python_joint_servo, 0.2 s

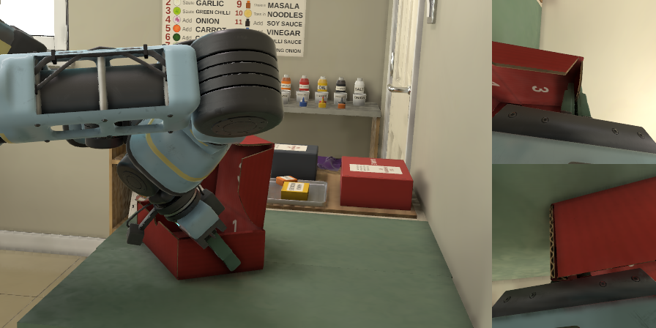R joints 129 18 -119 122 42 -75 114, 491 -44 823, 63 6 -77, -9 100 0, 9. L joints 103 54 -92 139 -21 -62 3, 523 120 1003, 92 -40 2, -2 0 100, 2. Torso joints 358. Base. Camera 161 -1016 1192, 33 92 -20, 94 -33 4
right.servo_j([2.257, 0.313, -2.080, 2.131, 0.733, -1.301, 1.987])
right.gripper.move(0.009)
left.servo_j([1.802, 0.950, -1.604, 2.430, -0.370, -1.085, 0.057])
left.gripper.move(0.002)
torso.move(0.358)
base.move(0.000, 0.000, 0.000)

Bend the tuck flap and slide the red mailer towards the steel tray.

right.servo_j([2.234, 0.306, -2.107, 2.130, 0.660, -1.308, 2.012])
right.gripper.move(0.007)
left.servo_j([1.677, 0.919, -1.614, 2.340, -0.737, -1.081, 0.110])
left.gripper.move(0.000)
